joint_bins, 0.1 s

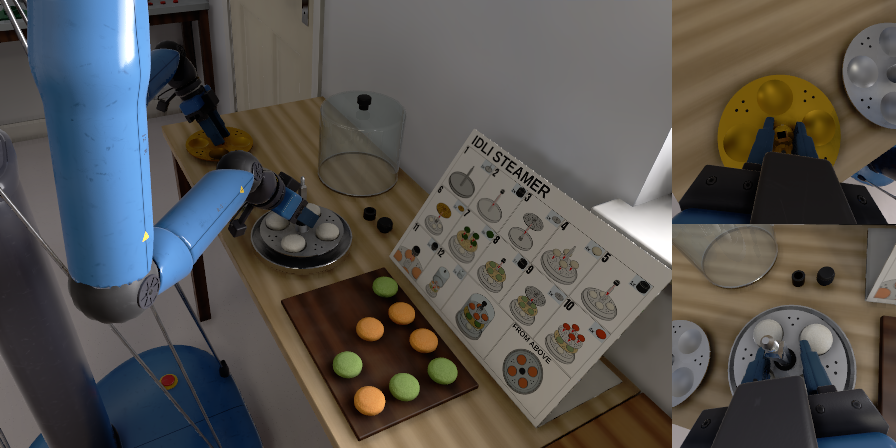R joints -44 -19 108 -20 -51 31, 391 -2 71, 63 23 -74, 34 -94 0, 42. L joints 55 -2 90 30 -91 -95, 360 422 30, 38 -32 -87, -64 -77 1, 27. Torso joints 731. Base. Camera 16 -785 744, 39 68 -63, 88 -47 5

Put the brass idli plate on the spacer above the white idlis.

125 122 138 128 123 129 113 127 126 139 128 121 133 49 128 128 128 128
